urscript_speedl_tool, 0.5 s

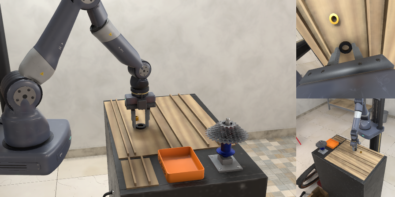R -38 599 1279, 0 100 0, 98 0 22, 40. Base. Camera 624, -1 36 93, 100 1 0

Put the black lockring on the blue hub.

speedl(in_tool([-0.014, 0.012, -0.060, 0.00, 0.00, -0.05]), a=5)
rq_move(183)
set_base([0.000, 0.000, 0.000])
